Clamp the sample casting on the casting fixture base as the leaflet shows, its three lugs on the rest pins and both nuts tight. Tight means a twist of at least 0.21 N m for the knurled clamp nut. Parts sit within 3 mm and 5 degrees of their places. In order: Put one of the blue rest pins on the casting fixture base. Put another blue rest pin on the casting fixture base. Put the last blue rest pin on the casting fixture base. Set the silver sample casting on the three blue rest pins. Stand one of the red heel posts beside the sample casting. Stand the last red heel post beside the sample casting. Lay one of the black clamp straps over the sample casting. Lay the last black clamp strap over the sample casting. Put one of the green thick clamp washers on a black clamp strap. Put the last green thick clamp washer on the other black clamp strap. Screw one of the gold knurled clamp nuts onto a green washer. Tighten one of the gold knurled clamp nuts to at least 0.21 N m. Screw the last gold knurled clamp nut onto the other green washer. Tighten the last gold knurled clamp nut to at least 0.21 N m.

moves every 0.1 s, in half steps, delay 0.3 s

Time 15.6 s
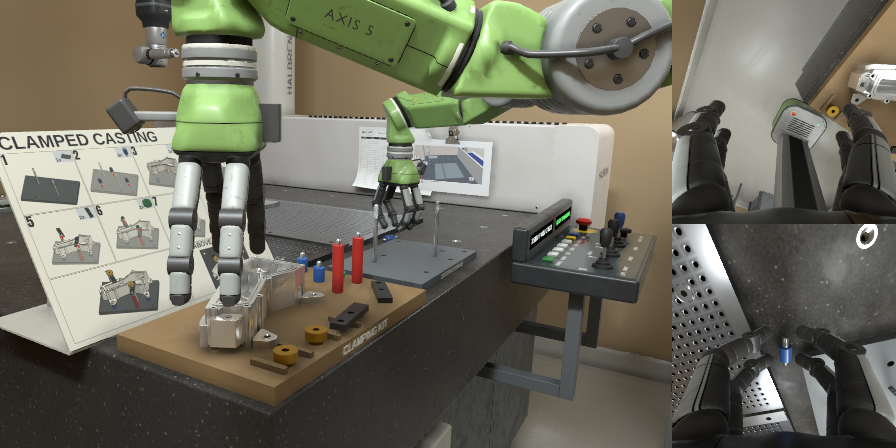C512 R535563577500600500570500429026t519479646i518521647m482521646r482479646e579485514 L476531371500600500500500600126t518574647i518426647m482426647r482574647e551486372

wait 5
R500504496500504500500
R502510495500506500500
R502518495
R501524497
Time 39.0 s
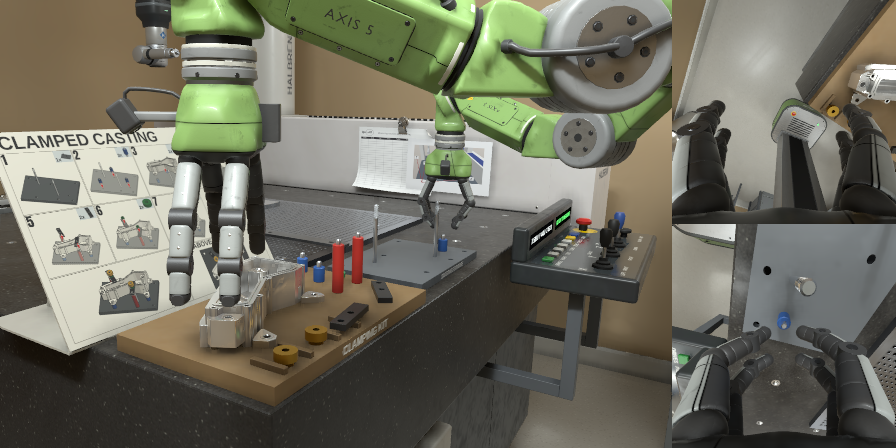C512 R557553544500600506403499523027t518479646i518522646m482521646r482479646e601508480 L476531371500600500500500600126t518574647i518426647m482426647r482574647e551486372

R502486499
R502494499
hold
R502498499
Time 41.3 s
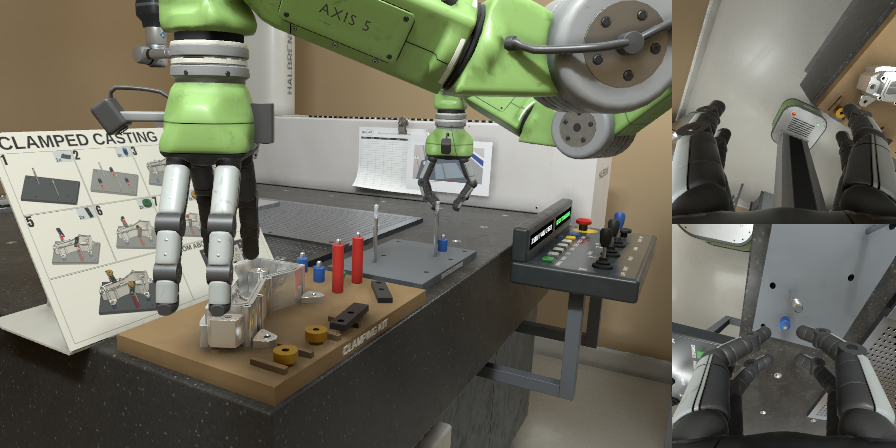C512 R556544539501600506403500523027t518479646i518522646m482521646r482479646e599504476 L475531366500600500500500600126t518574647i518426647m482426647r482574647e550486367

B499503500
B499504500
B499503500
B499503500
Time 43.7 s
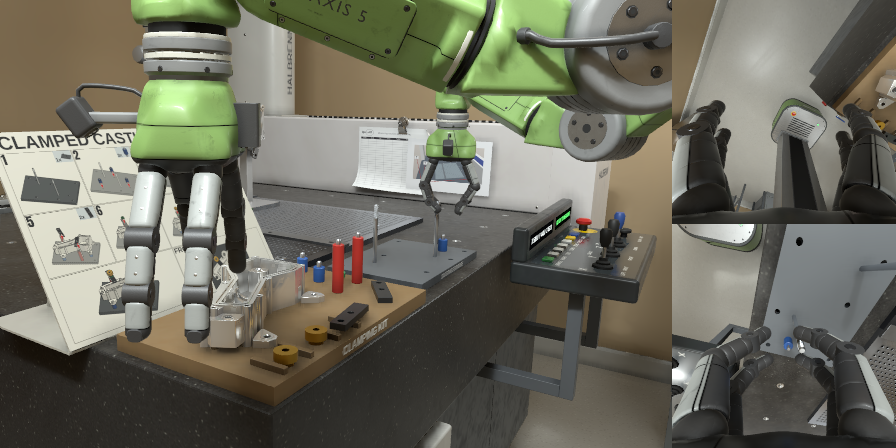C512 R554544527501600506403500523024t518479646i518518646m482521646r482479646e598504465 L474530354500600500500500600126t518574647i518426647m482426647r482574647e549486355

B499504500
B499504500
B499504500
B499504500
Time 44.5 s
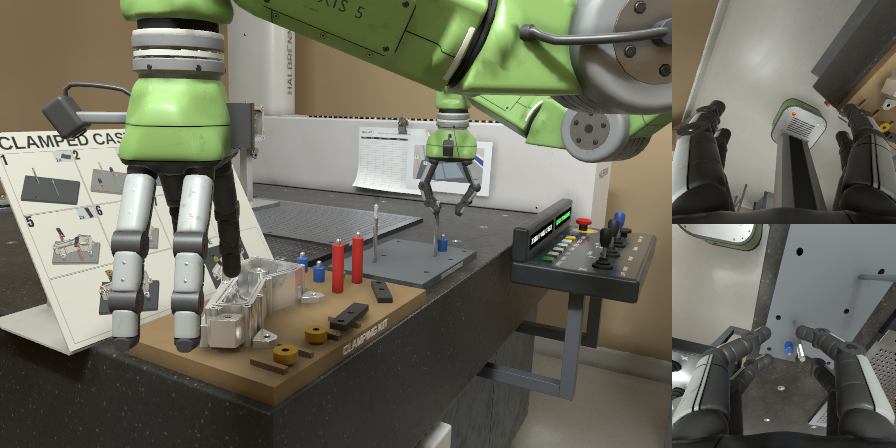C512 R554544524501600506403500523027t518479646i518521647m482521646r482479646e597504461 L473530351500600500500500600126t518574647i518426647m482426647r482574647e549486352

hold
B500502500
Rm500500501
hold
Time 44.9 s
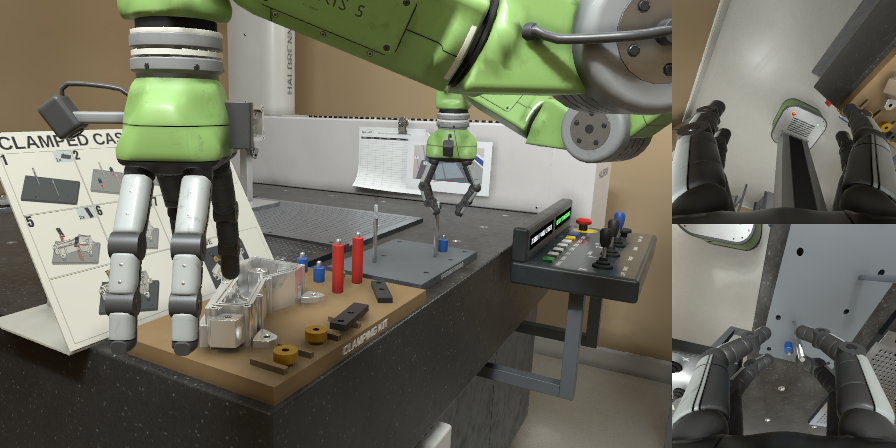C512 R554544523501600507403500524027t518479646i518521647m482522646r482479646e597504460 L474530349500600500500500600126t518574647i518426647m482426647r482574647e549486350

B499501500
Rm500501500
B499503500
B498507500
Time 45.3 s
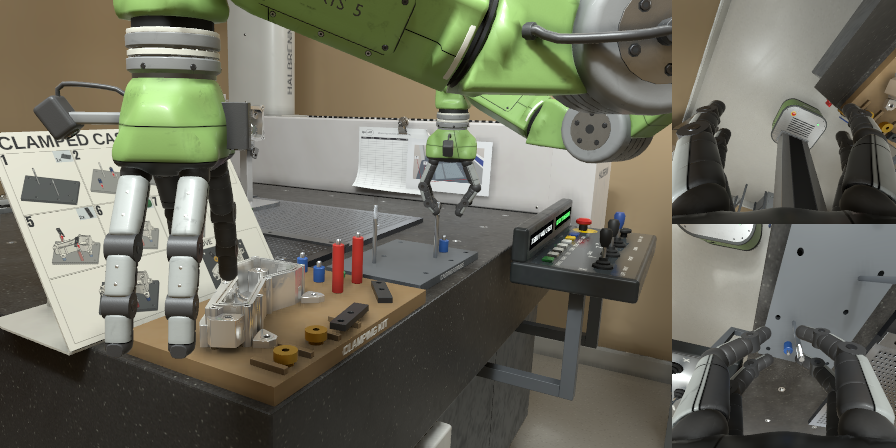C512 R554544523502600507403500524027t518479646i518521647m482521647r482479646e597504459 L473530349500600500500500600126t518574647i518426647m482426647r482574647e548486350

B498509500
hold
hold
hold
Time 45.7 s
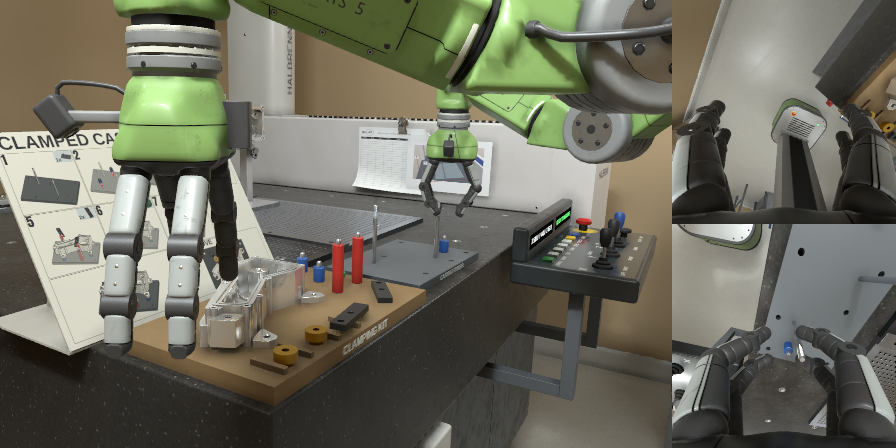C512 R554544522501600507403500524027t518479646i518521647m482522647r482479646e597504457 L473530348500600500500500600126t518574647i518426647m482426647r482574647e548486348

hold
Rm500498499
hold
hold
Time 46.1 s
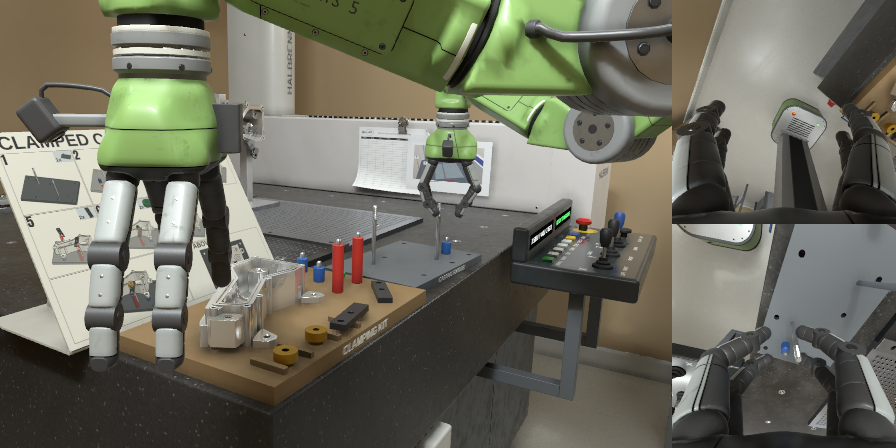C512 R553544519501600507403500524027t518479646i518521647m482524647r482479646e596504456 L473531345500600501500499600126t518574647i518426647m482426647r482574647e548486347

Rm500497499
Rm500496499
hold
R501496497i500499500m500497499 L503498497
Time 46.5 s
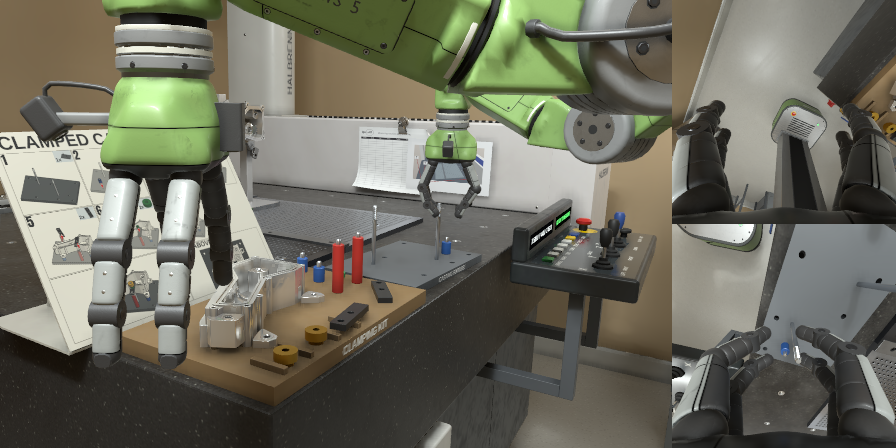C512 R553544519501600506403500523027t518479646i518521647m482524647r482479646e596504456 L473531345500600500500500600126t518574647i518426647m482426647r482574647e548486347

R495486493t500504499i500494498m500493498r500506498 L503498486500496500500
R485478485t500508497i500488496m500487496r500512496 L502498475500492500500
R462484464t500511496i500484494m500483494r500516494 L503498466500490500500
R440496448498502501500t500497501i500505502m500500501r500496502 L504498463500490500500
R429508442 L503498472500492500500
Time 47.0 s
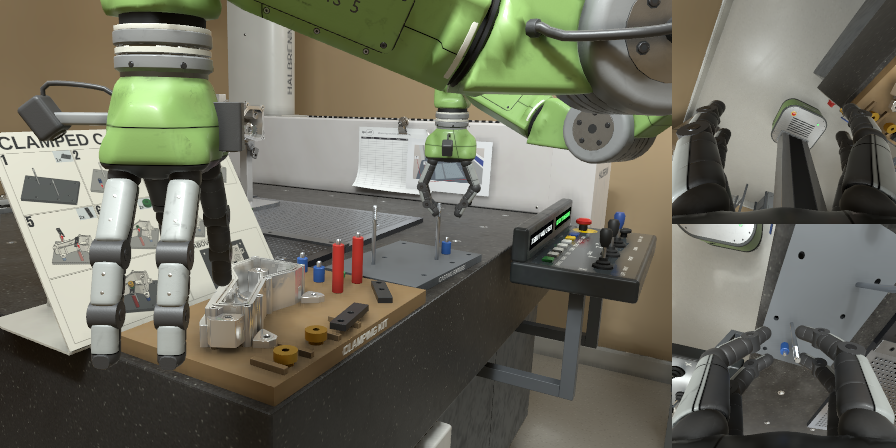C512 R552543518501600506403500523025t518479646i518520646m482523647r482480646e596503456 L473530344500600500499500600126t518574647i518426647m482426647r482574647e548486347

R424514441496504502500i500511504 L502500484
R420516447 L500500491498498501500
R416518454496502502500
R413518466496502502500
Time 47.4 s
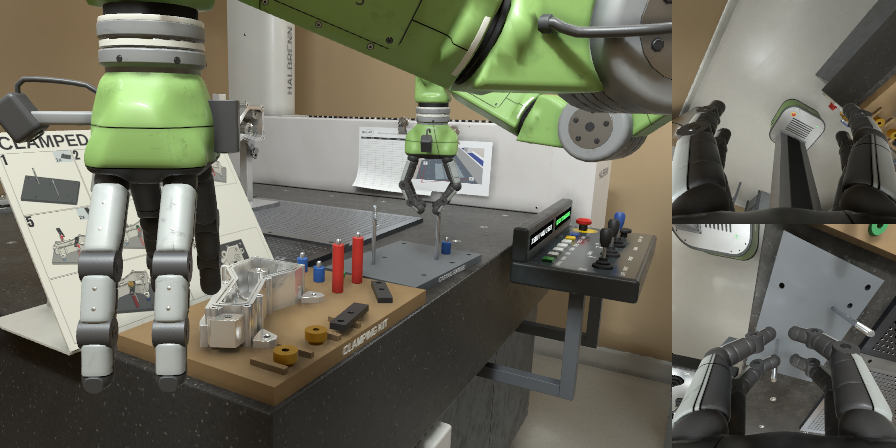C512 R540542508501600506403500524018t518482645i518516646m482517646r482484645e592503455 L473530338500600501492499600126t518574647i518426647m482426647r482574647e548486345

R409516476497502503500
R406514489497502503500
R405514498497504503500
R406516504
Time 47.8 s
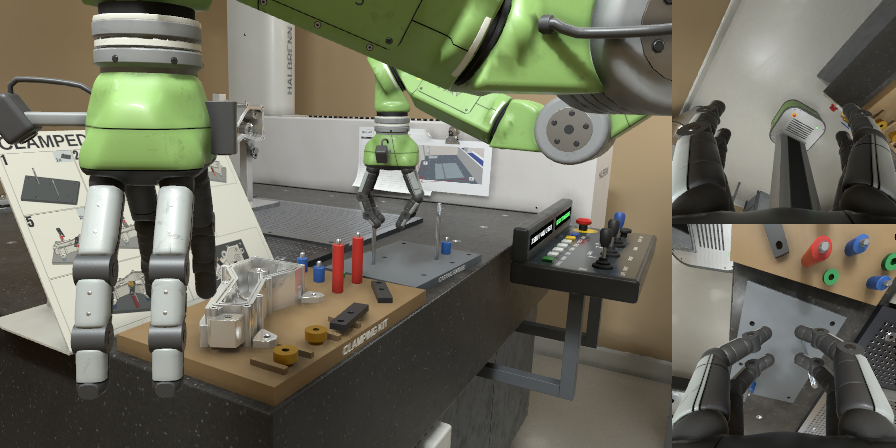C512 R521546498502600503403501526025t518479646i518520647m482520647r482480647e583504456 L473530337500600500491500600126t518574647i518426647m482426647r482574647e548486345

R414516507498502505500
R431514506
R450514506
R471514504
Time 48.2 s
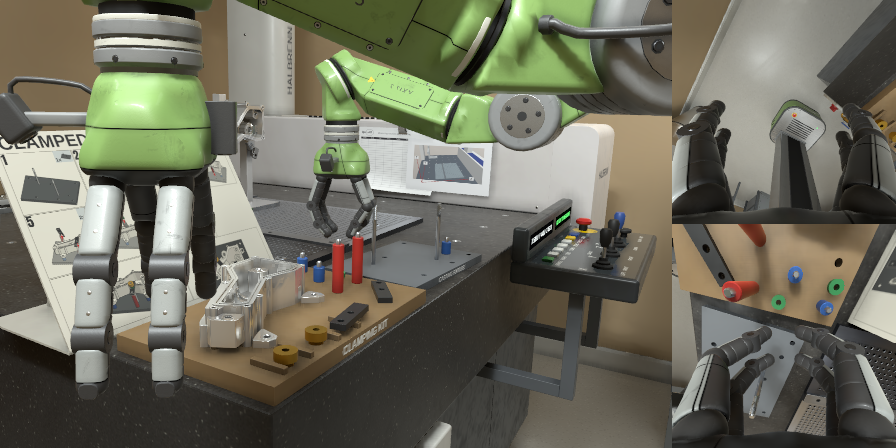C512 R500550497502600501404502528025t518479646i518520647m482520647r482480647e567499460 L473530337500600500491500600126t518574647i518426647m482426647r482574647e548486345

R488512503
R499508503
R501502502
hold
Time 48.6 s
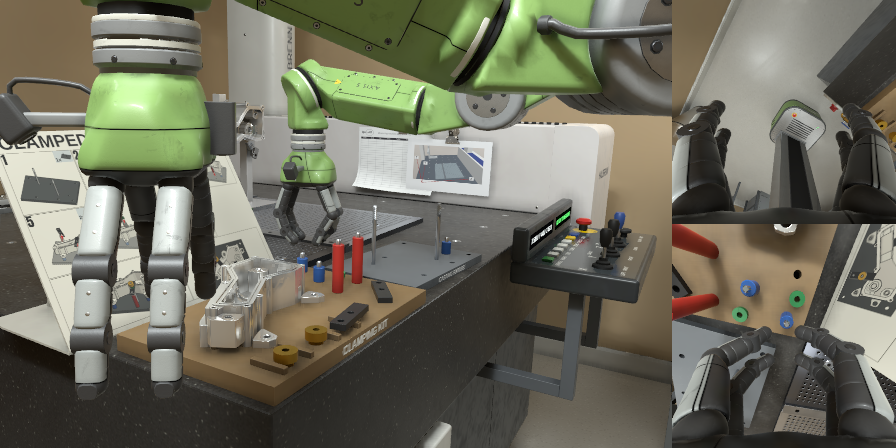C512 R488554497501600500404501529025t518479646i518520647m482520647r482480647e557493463 L473530337500600500491500600126t518574647i518426647m482426647r482574647e548486345

hold
hold
hold
R503498503
hold
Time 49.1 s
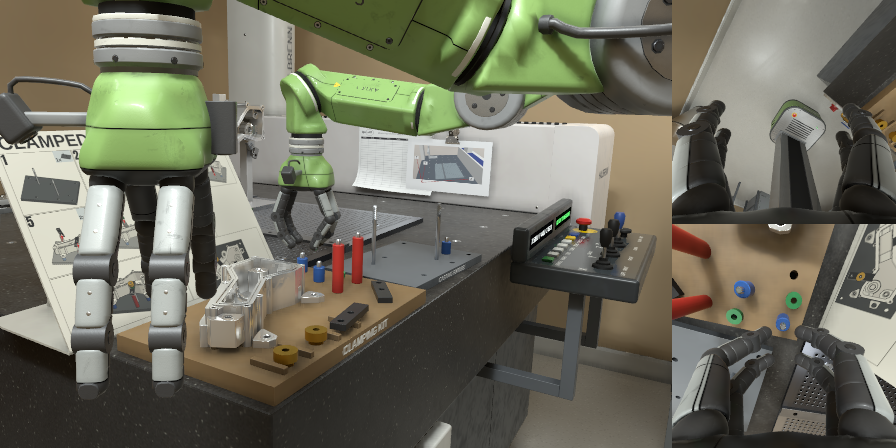C512 R487555498500600500404500529025t518479646i518520647m482520647r482480647e557493464 L473530337500600500491500600126t518574647i518426647m482426647r482574647e548486345

hold
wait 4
R503506497
R504516494
R505524496497500499500
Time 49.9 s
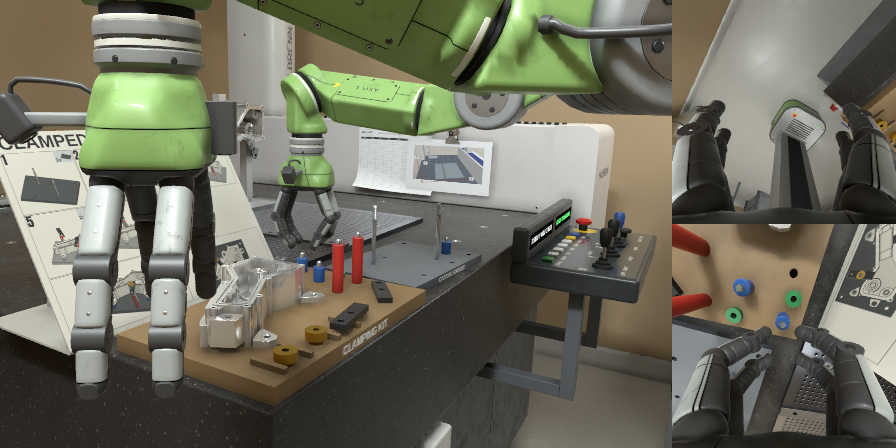C512 R487555498500600500404500529025t518479646i518520647m482520647r482480647e557493464 L473530337500600500491500600126t518574647i518426647m482426647r482574647e548486345

R503526497t500502500i500497500m500496500r500503500
R502522499t500508500i500495500m500494500r500505500
R502514499t500510500i500495500r500505500
R503506501t500504500i500495500m500494500r500505500
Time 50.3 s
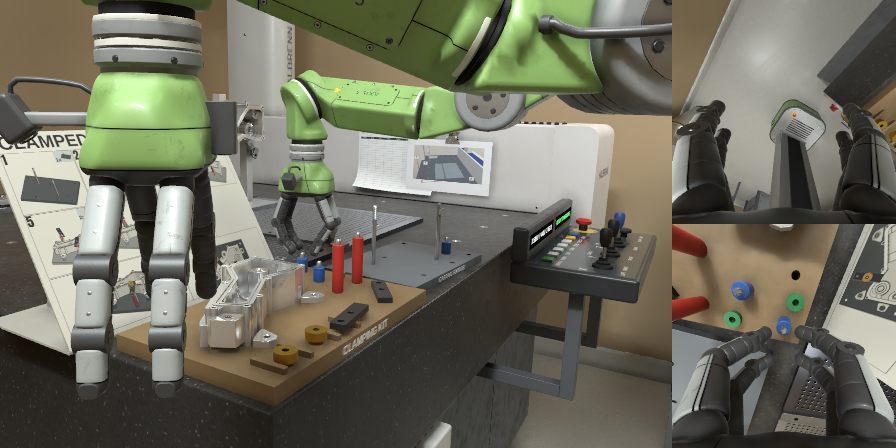C512 R487559497500600499404501529025t518479646i518520647m482520647r482480647e556493464 L473530336500600500491500600126t518574647i518426647m482426647r482574647e548486345

Rt500498500i500499500m500495500r500505500
Rt500505498i500493497m500494497r500505498
Rt500515494i500482492m500484492r500516492
Rt500523489i500471485m500475485r500525485
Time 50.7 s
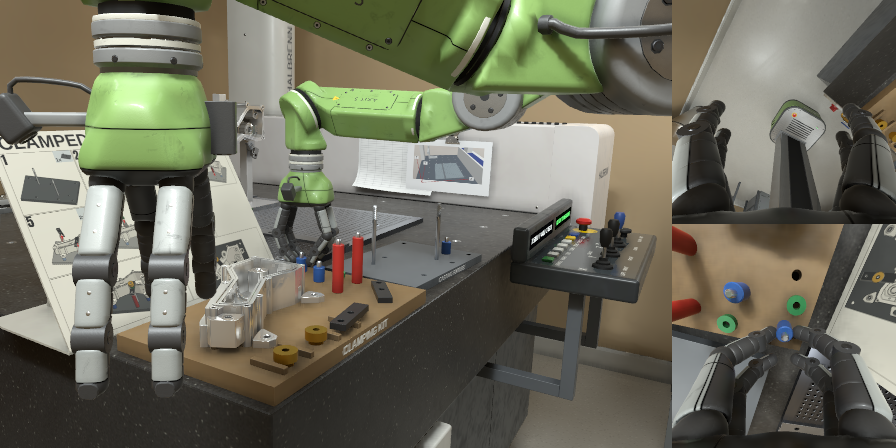C512 R487562497500600499404501529016t518485647i518517647m482515647r482485647e556493464 L473530337500600500491500600126t518574647i518426647m482426647r482574647e548486345

Rt500524488i500468483m500476486r500524486
hold
R502498499
hold
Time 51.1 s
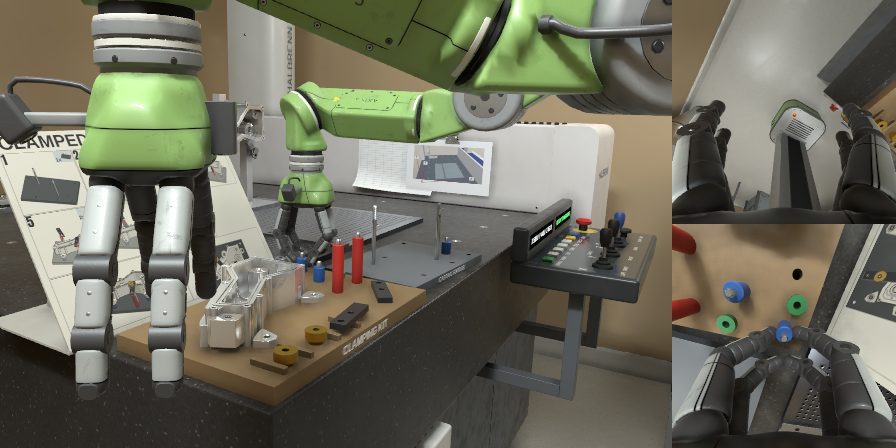C512 R487563497500600499404501529013t518487646i518515646m482505643r482494643e556493464 L473530337500600500491500600126t518574647i518426647m482426647r482574647e548486345

Rt500522489
R502496499
R502484499
R503468503
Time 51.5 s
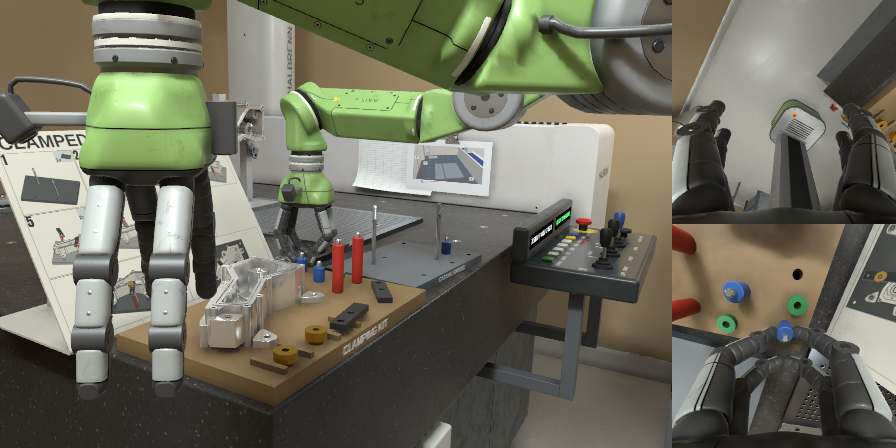C512 R487563497500600499404501529012t518487646i518515646m482504642r482494642e556493464 L473530336500600500491500600126t518574647i518426647m482426647r482574647e548486345

R512462523
R520466546
R528472569500498500500
R534476583
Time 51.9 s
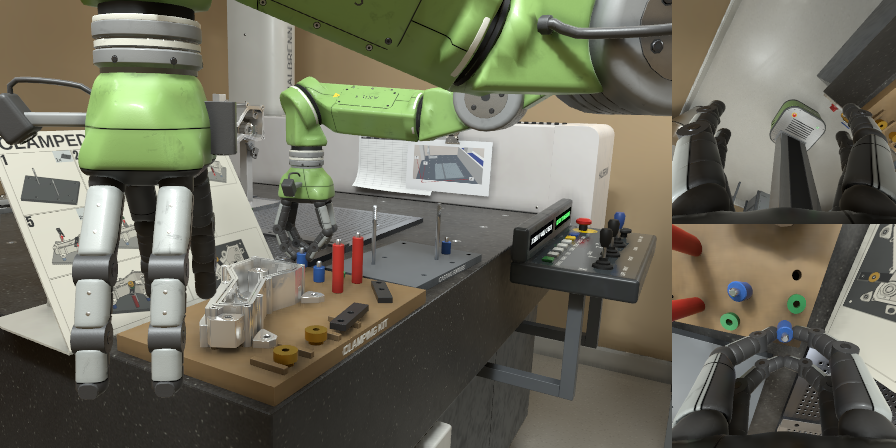C512 R487559497500600499404500529012t518487646i518516646m482504642r482494642e557493464 L473530337500600500491500600126t518574647i518426647m482426647r482574647e548486345

R544478586500496500500
R554478579
R568478566502498499500 L504498498
R580478553502496499500
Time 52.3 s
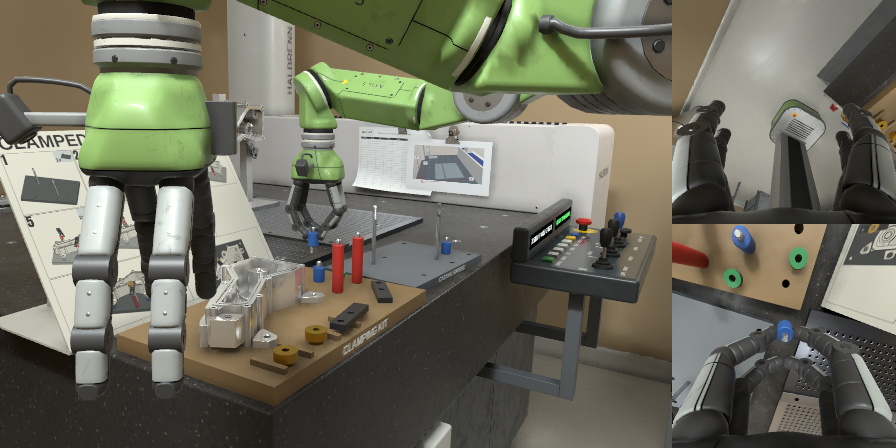C512 R493553511500600499404500528012t518487646i518516646m482504642r482494642e558490471 L473530336500600500491500600126t518574647i518426647m482426647r482574647e548486345

R589478540
R593484529500498500500
R581510521499498498500
R565536515499498498500
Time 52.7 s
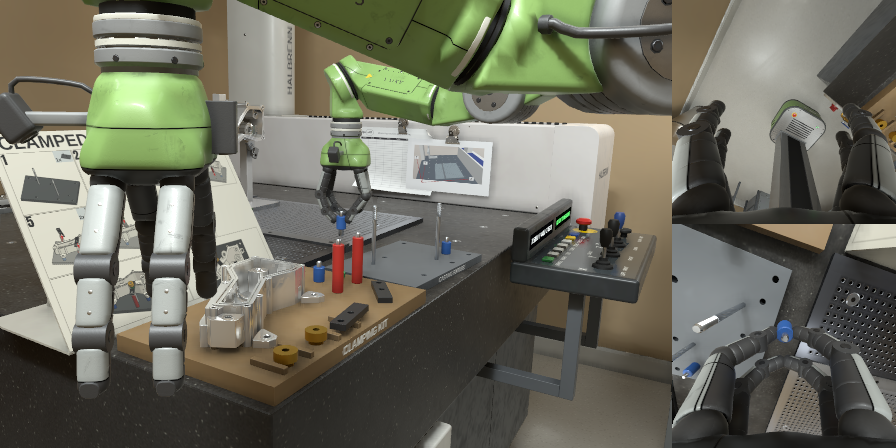C512 R506549527500600500403500525012t518487646i518516646m482504642r482494642e565491476 L473530337500600500491500600126t518574647i518426647m482426647r482574647e548486345

R538546507
R516542502
R504530500
R501518497
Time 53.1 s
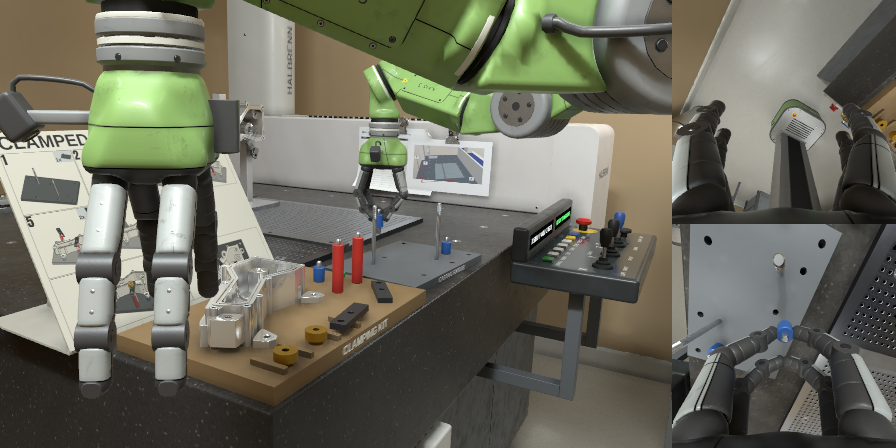C512 R524551532500600499403500523012t518487646i518516646m482504642r482494642e576497476 L473530336500600500491500600126t518574647i518426647m482426647r482574647e548486345

R503508497
R504502498
R502500499
hold
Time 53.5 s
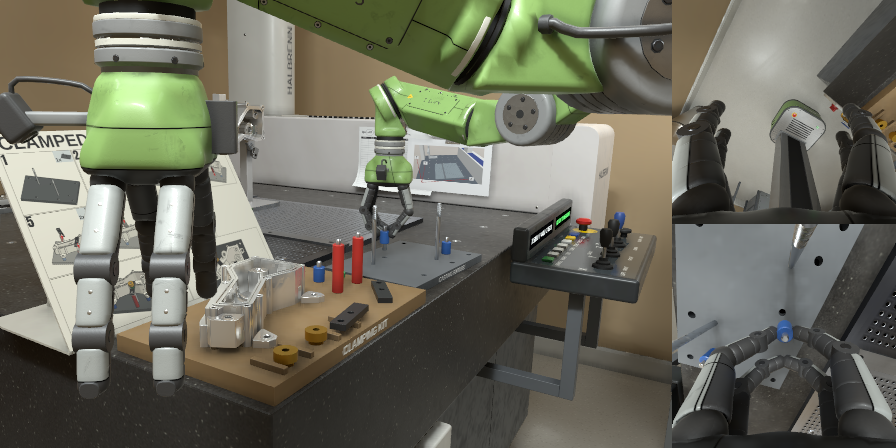C512 R526558533500600499403500523012t518487646i518516646m482504642r482494642e577499475 L473530337500600500491500600126t518574647i518426647m482426647r482574647e548486345

hold
hold
hold
hold
R501498497
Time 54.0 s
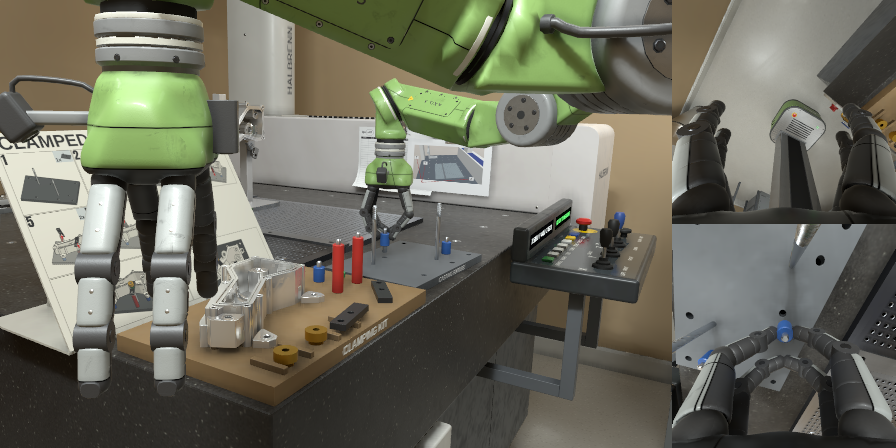C512 R526559533500600500403500523012t518487646i518516646m482504642r482494642e577499475 L473530337500600500491500600126t518574647i518426647m482426647r482574647e548486345

hold
R501498497
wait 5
R502496490
R502496484
R502498484
R501498488
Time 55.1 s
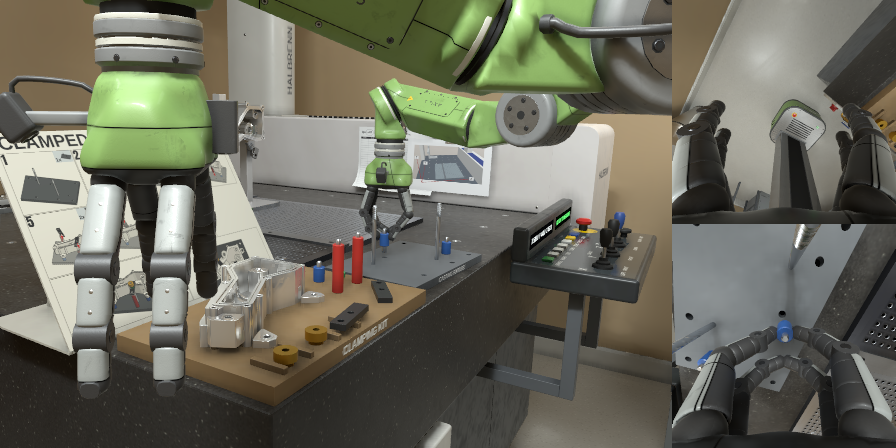C512 R526559533500600500403500523012t518487646i518516646m482504642r482494642e577500475 L473530337500600500491500600126t518574647i518426647m482426647r482574647e548486345

R501498493
R503498497
hold
hold
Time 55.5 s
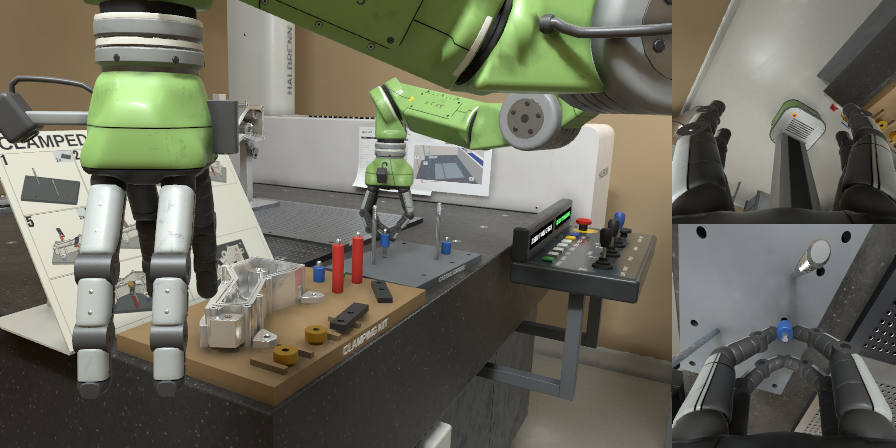C512 R526559530500600500403500523012t518487646i518516646m482504642r482494642e578501473 L473530337500600500491500600126t518574647i518426647m482426647r482574647e548486345

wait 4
R501500497
R502502499
R502506499
R502508499
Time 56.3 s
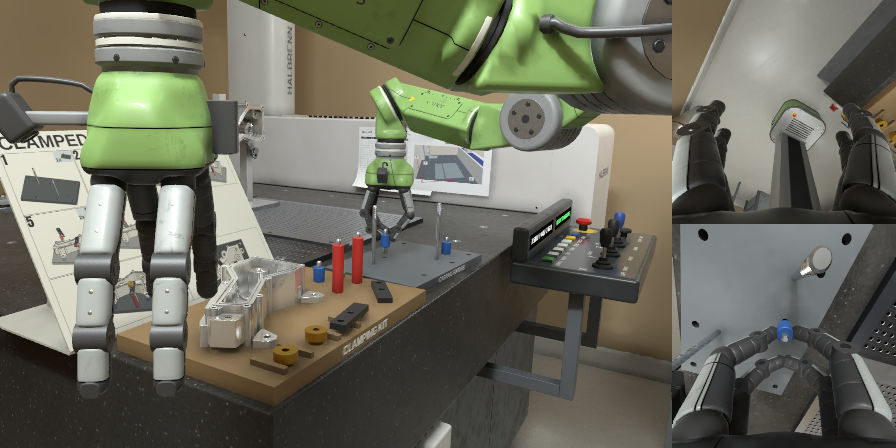C512 R526559530500600500403500523012t518487646i518516646m482504642r482494642e578501473 L473530337500600500491500600126t518574647i518426647m482426647r482574647e548486345

R502508499
R502508499
R502510499
R504510498
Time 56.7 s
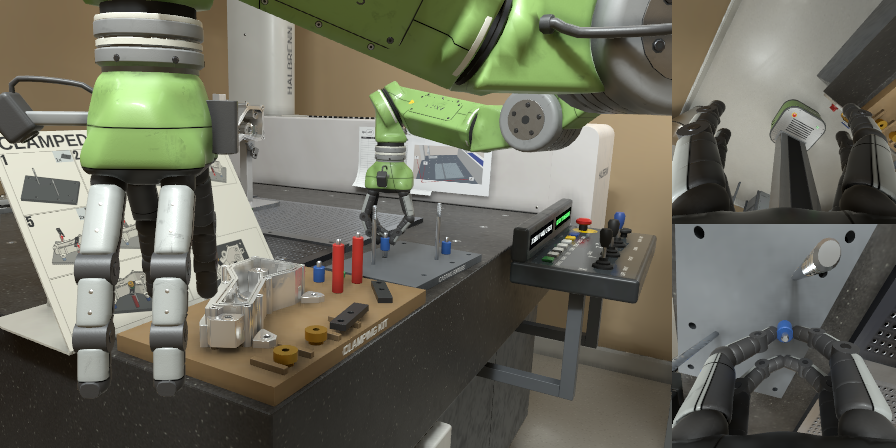C512 R526561530500600500403500523012t518487646i518516646m482504642r482494642e578501473 L473530337500600500491500600126t518574647i518426647m482426647r482574647e548486345

R503510497
R501510497
R502506499
hold
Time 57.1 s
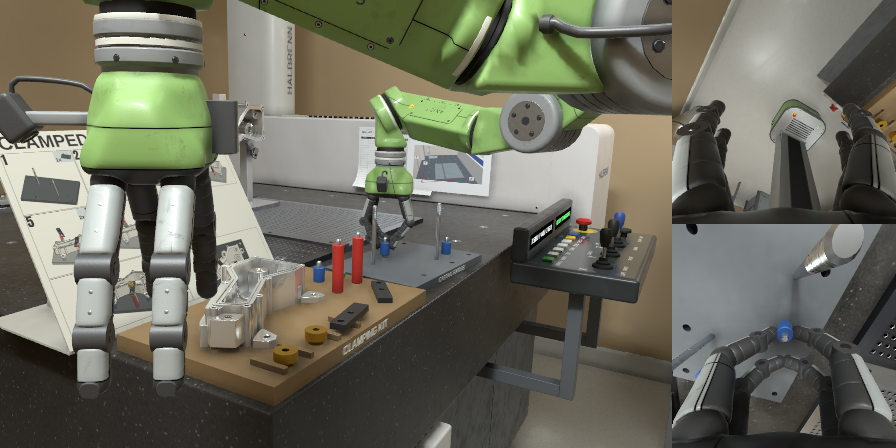C512 R526563530500600500403500523012t518487646i518516646m482504642r482494642e578502473 L473530337500600500491500600126t518574647i518426647m482426647r482574647e548486345

hold
Rt500516493i500474488m500484492r500516492
Rt500506498i500491497m500494498r500506498
Rt500499500i500501500m500501500r500499500
Rt500499500i500501500
Rt500498500i500501500m500501500r500499500
Rt500498500i500501500m500502500r500498500
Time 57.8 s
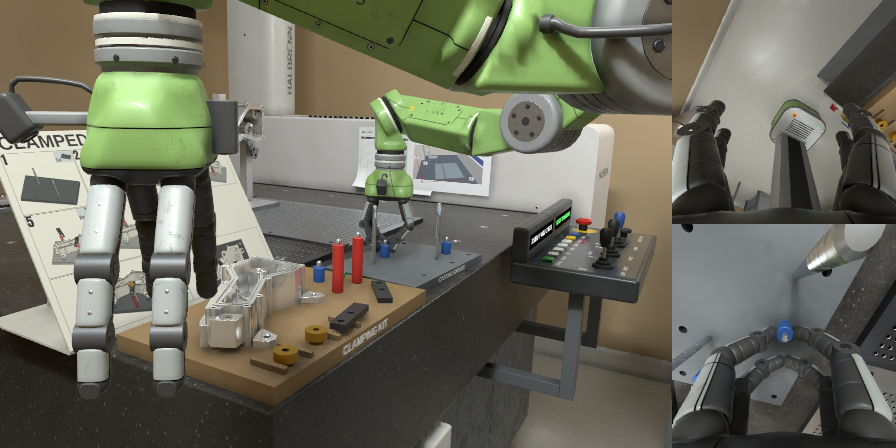C512 R526564530500600499403500523014t518487646i518516647m482505643r482494643e578502473 L473530337500600500491500600126t518574647i518426647m482426647r482574647e548486345

Rt500494500i500505500m500508501r500494501
Ri500506500m500511502r500491502
Rt500496500i500504500m500511503r500490503
R502496499i500500499m500508502r500492502
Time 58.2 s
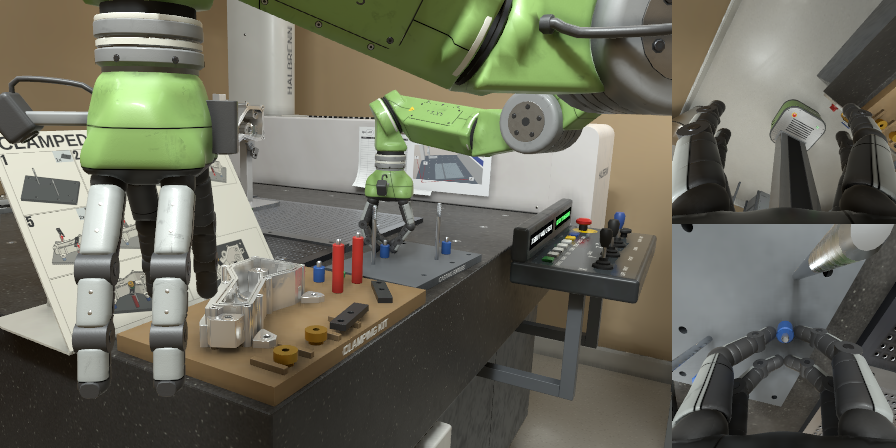C512 R526564530500600499403500523019t518484646i518519647m482507643r482491643e578502473 L473530337500600500491500600126t518574647i518426647m482426647r482574647e548486345

R501486497t500499500i500498500
R499472498t500501500i500497500
R483454496502496499500t500501500i500498500
R464440492500492500500
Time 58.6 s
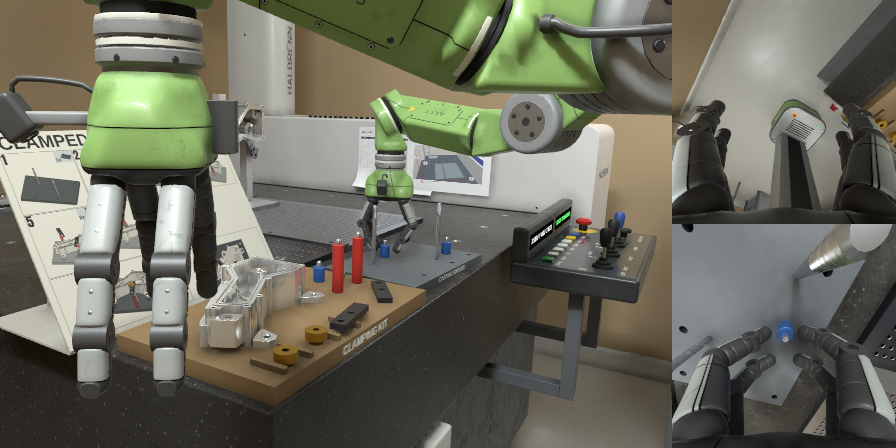C512 R526564530500600499403500523028t518479647i518523646m482519646r482481646e578502473 L473530337500600500491500600126t518574647i518426647m482426647r482574647e548486345

R438450488500484500500
R412474484500476500500
R401490478500470500500
R400496472500468500500
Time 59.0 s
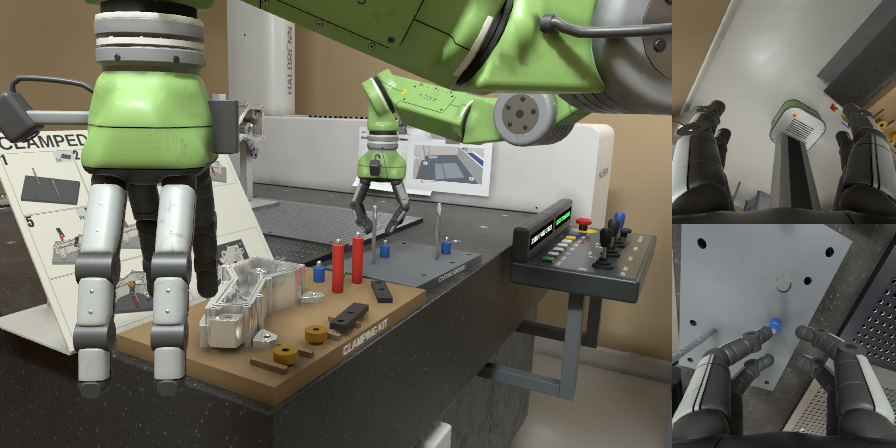C512 R520554529500600500402500519025t518480646i518521647m482520646r482480646e575499474 L473530337500600500491500600126t518574647i518426647m482426647r482574647e548486345

R410498454501466502500
R426498434501466502500
R453498413501466502500
R478498400499466503500
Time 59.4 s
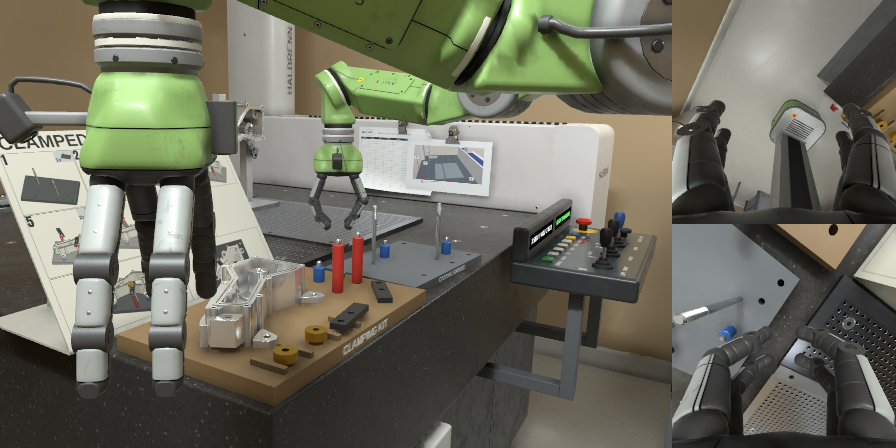C512 R498552523501600500400501496025t518480646i518521646m482520646r482479646e561489476 L473530337500600500491500600126t518574647i518426647m482426647r482574647e548486345

R498500396499468503500
R509500396500468500500
R513504409500474500500
R511508430498482501500
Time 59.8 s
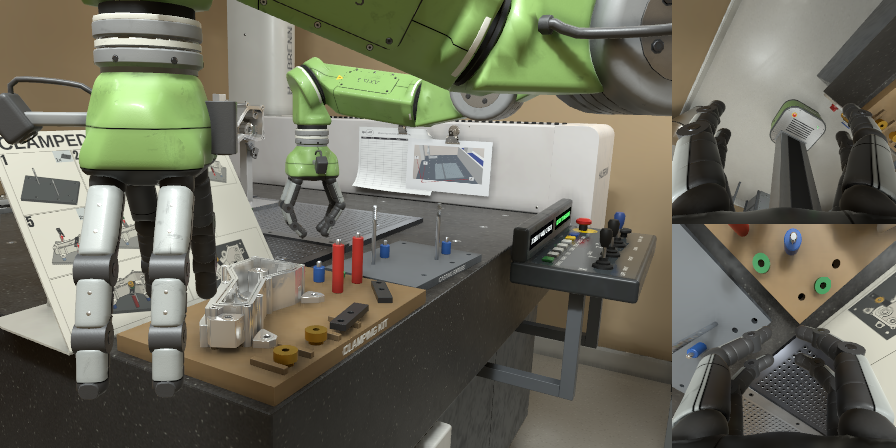C512 R489552501500600500405500468025t518480646i518521646m482520646r482479646e558492465 L473530336500600500491500600126t518574647i518426647m482426647r482574647e548486345

R509512450497490499500
R505514472499494498500
R504510489
R503504497
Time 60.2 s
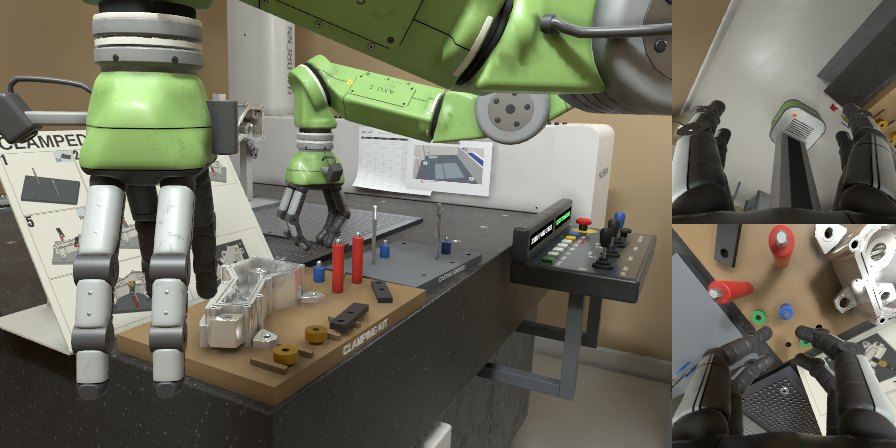C512 R491553485499600500411500454025t518480646i518521646m482520646r482479646e562497457 L473530336500600500491500600126t518574647i518426647m482426647r482574647e548486345

hold
hold
hold
hold
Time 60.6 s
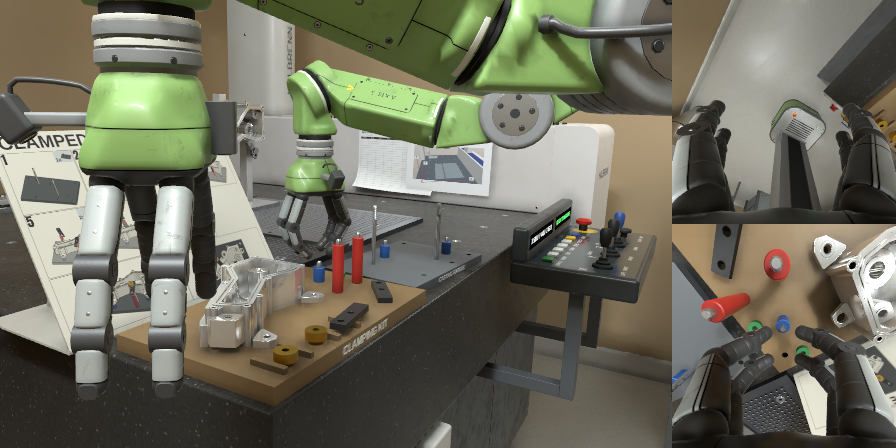C512 R491555483500600500412500453025t518480646i518521646m482520646r482479646e563499455 L473530336500600500491500600126t518574647i518426647m482426647r482574647e548486345

R503500501
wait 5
R503508501
R503516503
R503522503
